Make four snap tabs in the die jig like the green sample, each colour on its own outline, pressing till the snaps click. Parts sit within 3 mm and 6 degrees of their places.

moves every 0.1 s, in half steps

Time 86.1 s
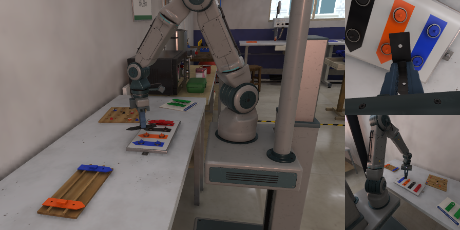C521 R467607497499600500521500402012e522484471

R542502571500576500500e500500506
R546506576500554500500
R550510579500530500500
R540510566500512500500
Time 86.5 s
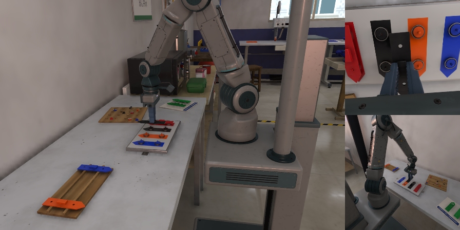C521 R475608510499600500482500402012e522484475

R526508541
R513504521
R506502510
R502500506
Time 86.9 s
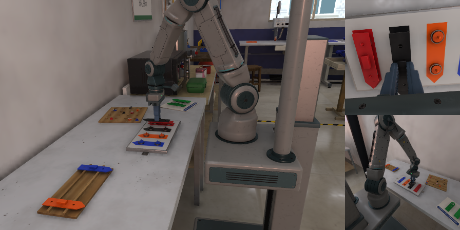C521 R480610519499600500479500402012e521484478

hold
hold
hold
R500516500502500499500
R499532498
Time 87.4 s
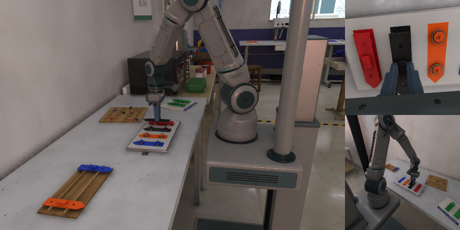C521 R481611519499600501479500402012e520485478

R499536498
R500530500
R502524499
R500518500
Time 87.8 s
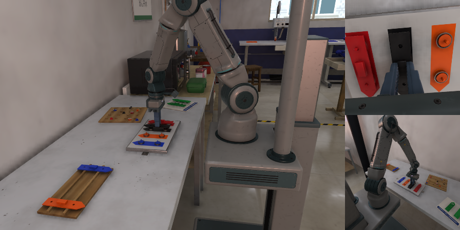C521 R480617519499600501479501402012e515487479

R500510500
hold
hold
hold
